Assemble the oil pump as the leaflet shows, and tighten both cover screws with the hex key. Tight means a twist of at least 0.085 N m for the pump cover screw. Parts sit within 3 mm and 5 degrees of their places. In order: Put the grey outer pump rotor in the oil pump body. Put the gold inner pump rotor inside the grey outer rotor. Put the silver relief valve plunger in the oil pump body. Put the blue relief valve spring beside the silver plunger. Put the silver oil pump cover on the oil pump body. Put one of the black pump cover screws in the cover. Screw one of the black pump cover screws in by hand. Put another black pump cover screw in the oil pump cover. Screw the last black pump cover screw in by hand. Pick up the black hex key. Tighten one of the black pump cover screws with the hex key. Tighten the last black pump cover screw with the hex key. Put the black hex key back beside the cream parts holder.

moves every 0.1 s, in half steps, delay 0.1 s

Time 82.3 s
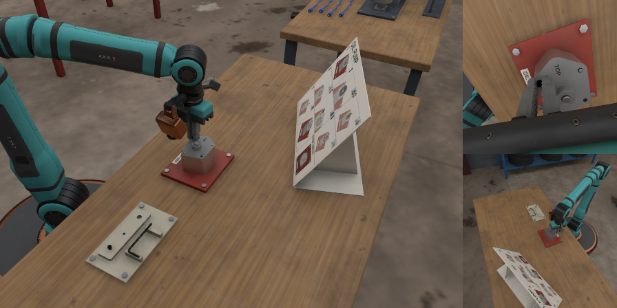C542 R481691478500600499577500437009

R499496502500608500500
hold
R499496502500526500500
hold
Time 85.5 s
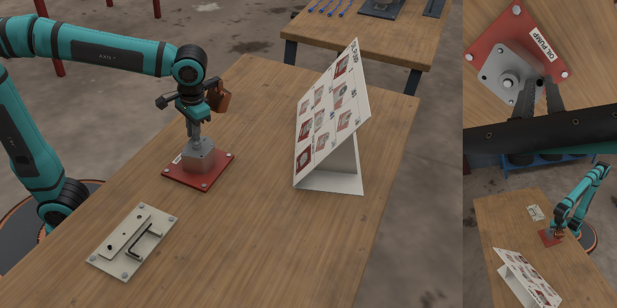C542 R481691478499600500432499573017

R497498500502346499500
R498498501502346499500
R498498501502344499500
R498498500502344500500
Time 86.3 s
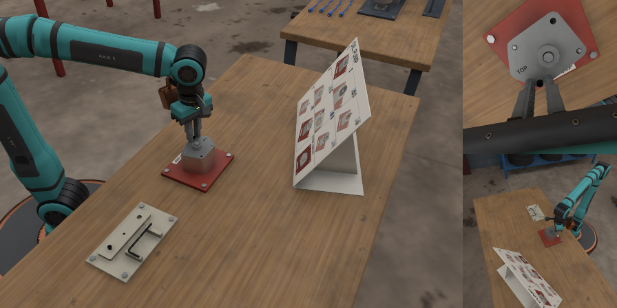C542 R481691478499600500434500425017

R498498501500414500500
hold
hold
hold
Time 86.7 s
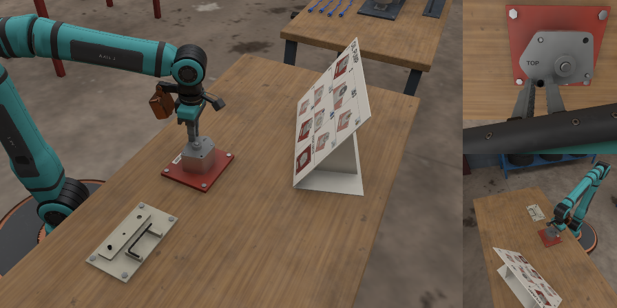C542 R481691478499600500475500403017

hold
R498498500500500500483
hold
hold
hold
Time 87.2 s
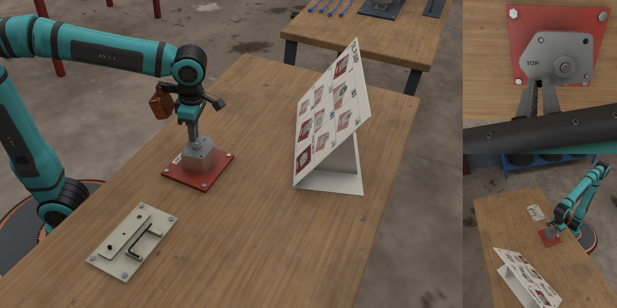C542 R481691478499600500477499403009

R498498500500508500500
R498498500500548500500
R498498500500592500500
R498498501500630500500
R498496501500646500500
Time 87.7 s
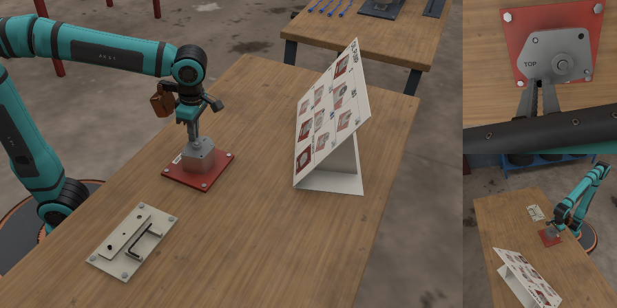C542 R481691478499600500459499409009

R498496501500652500500
R499496501499654499500
R499496502498654499500
R497496501498654499500
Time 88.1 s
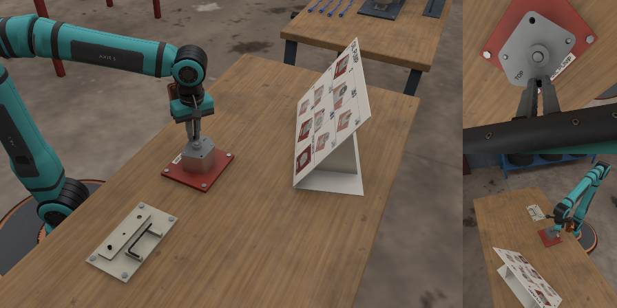C542 R481691478499600500410499456009

R498496502498654500500
R498496502498656500500
R499496502498656501500
R499496503499656498500
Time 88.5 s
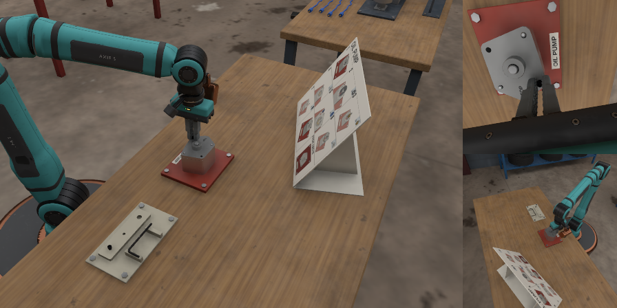C542 R481691478499600500412499547009

R498496501499654498500
R499496502498654499500
R499496502498654499500
R500496502498654500500
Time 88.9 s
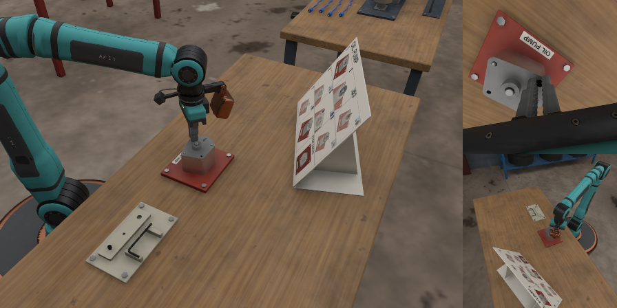C542 R481691478499600500476499597009

R498496502498654500500
R498496502498654500500
R498496501498654501500
R498496501498654501500
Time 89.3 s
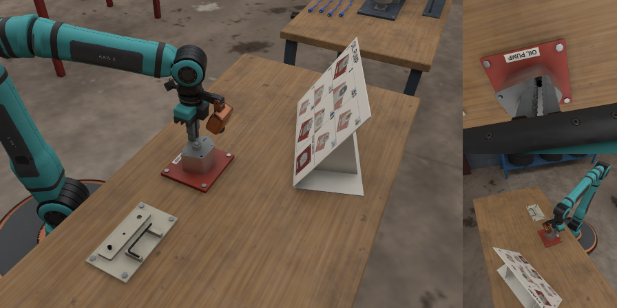C542 R481691478499600501546500589009

R499496501497654500500
R499496502497654501500
R499496502497654501500
R498496502500656500500
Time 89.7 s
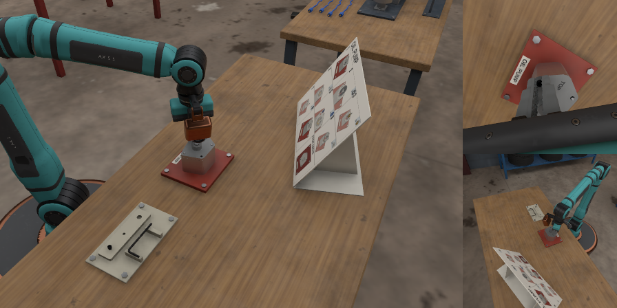C542 R481691478500600500599500515009

R498496502500656500500
R498496501498656501500
R498496501498654501500
R498496501498646501500
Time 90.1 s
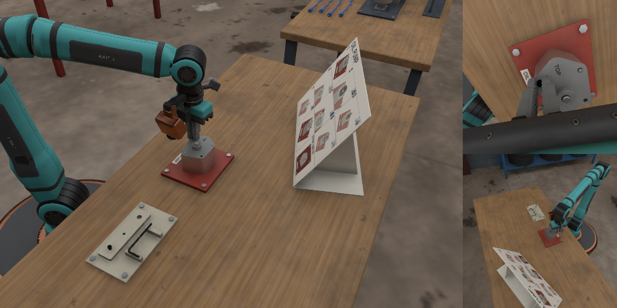C542 R481691478500600500577500436009

R499496502500608500500
hold
hold
hold
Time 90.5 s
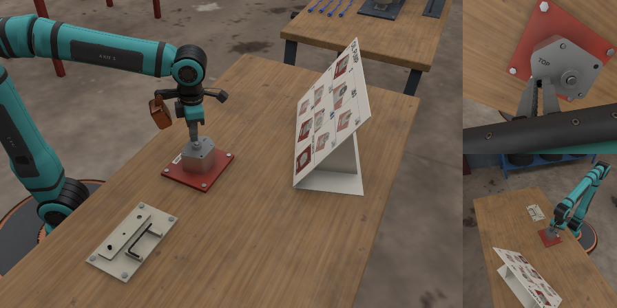C542 R481691478499600499525499403009

hold
hold
R498496502500500500510
R498496502500500500508
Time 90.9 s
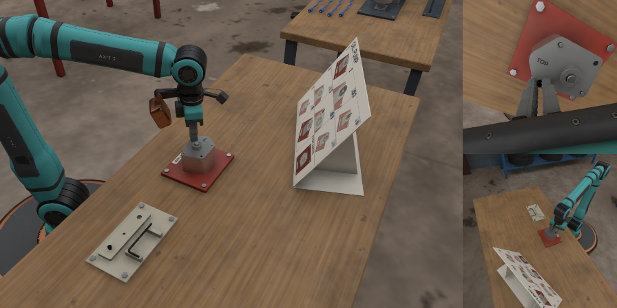C542 R481691478499600499519500402009

hold
hold
R498498500502476500500
R498498500502436500500
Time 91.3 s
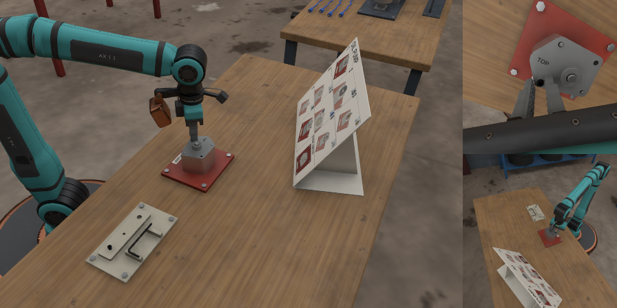C542 R481691478499600499519500402017

R498498500502394498500
R498498499501370498500
R497498501501360498500
R497498500501358498500
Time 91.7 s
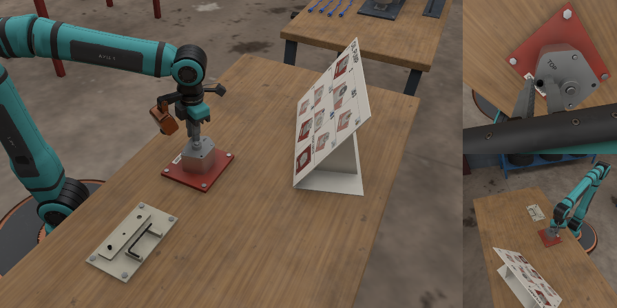C542 R481691478499600500566500425017

R499498501500356500500
R498498501502356499500
R498498501500356500500
R498498500502356500500
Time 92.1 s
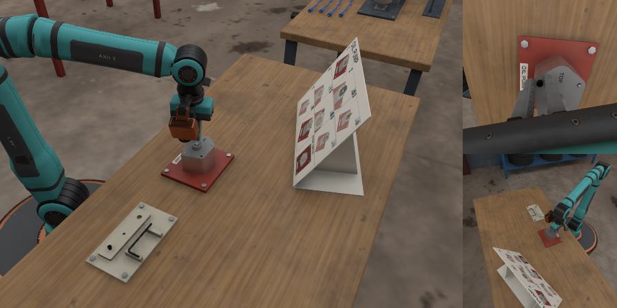C542 R481691478499600500599501483017

R498498500500380498500
R498498500500420498500
hold
hold
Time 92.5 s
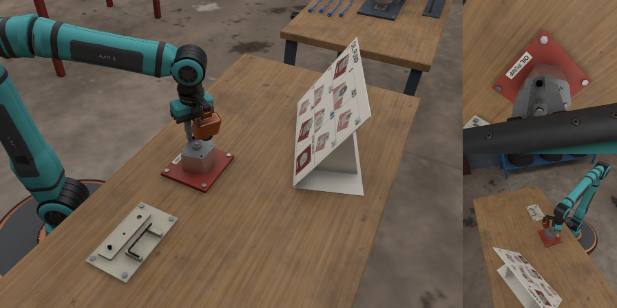C542 R481691478499600500586500551017

hold
hold
R497498501500500500483
hold
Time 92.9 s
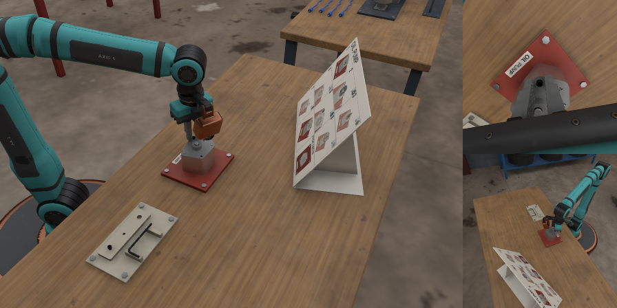C542 R481691478500600500584500554017

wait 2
R499498502500508500500
R499498502500544500500
R499498502500584500500
R499498502500620500500
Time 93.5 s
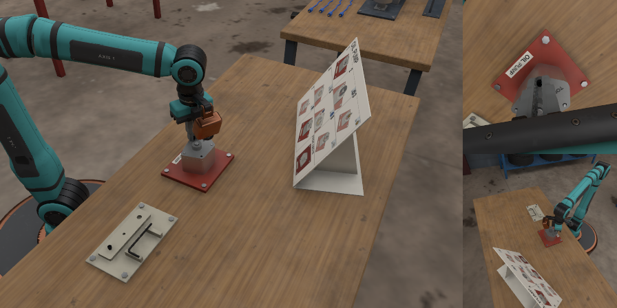C542 R481691478500600500587501550008

R499498502500636500500
R498496501500642500500
R498496502498642500500
R498496500498644500500
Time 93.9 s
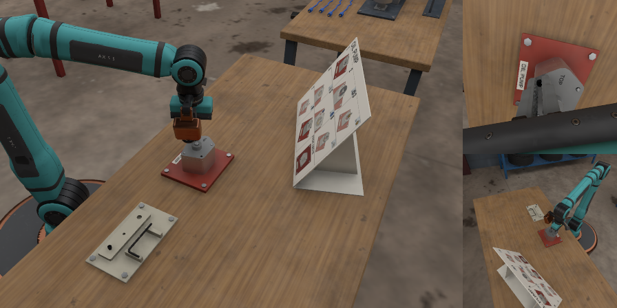C542 R481691478500600500599500486008

R498496501498642501500
R498496501500644500500
R499496501500636500500
R499496502500600500500
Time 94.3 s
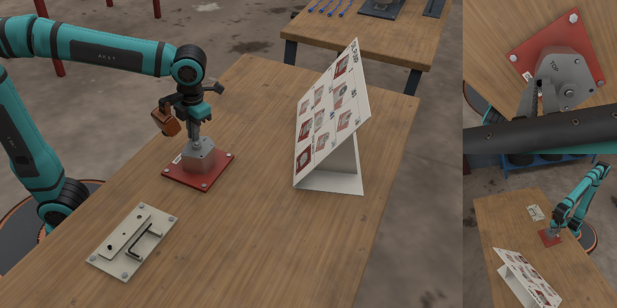C542 R481691478500600499561500421008

hold
R497496501502522501500
hold
hold
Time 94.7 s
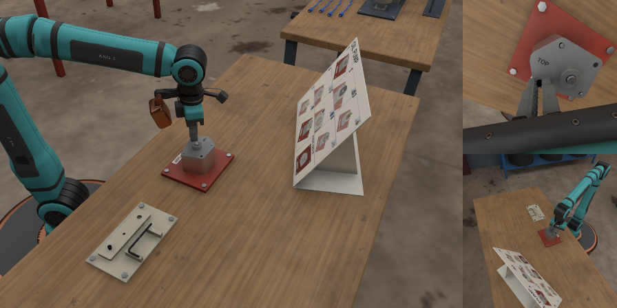C542 R481691478499600499522500402008

R498496502500500500500
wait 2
R498496502500500500510
R498496502500500500509
hold
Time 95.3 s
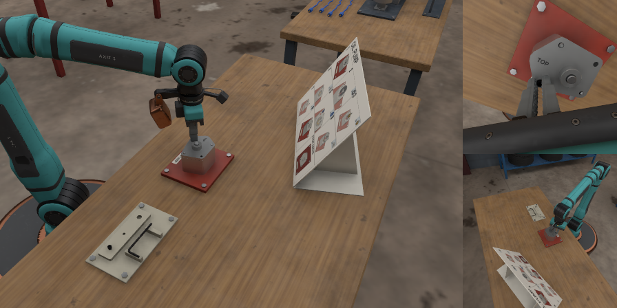C542 R481691478499600500521500402009

hold
hold
hold
R498480498500498500513
R495462493500494500500
